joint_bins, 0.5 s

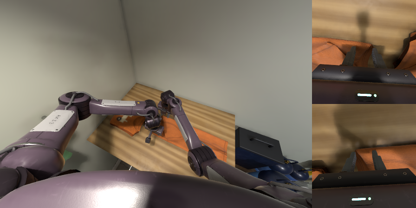R joints 27 -10 -18 64 -13 -92 -126, 553 -24 479, 0 0 -100, -34 -94 0, 41. L joints 68 23 -101 97 -67 -29 140, 411 36 479, 13 -5 -99, 35 94 0, 41. Torso joints 850. Base. Head 5 52. Camera 131 8 1154, 61 5 -79, 9 -100 0

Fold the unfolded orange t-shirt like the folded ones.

136 129 120 105 131 138 132 94 120 132 126 119 147 132 110 95 128 128 128 128 128 128
